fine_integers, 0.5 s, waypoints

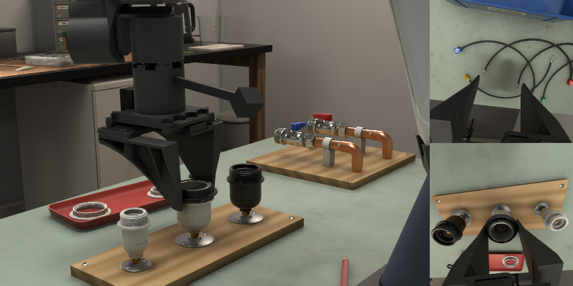R 305 -126 68, 0 -1 -100, -8 100 -1, 53. L 399 296 113, -4 -1 -100, 6 100 -1, 75. Camera -159 357 288, 65 -73 -24, -75 -66 -2
30524,-12597,6801,-1226,31375,-172,5279,39876,29640,11327,-958,-31031,203,7500

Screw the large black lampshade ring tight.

30528,-12587,6813,15691,27078,-261,5083,39883,29620,11332,-968,-31034,204,7500
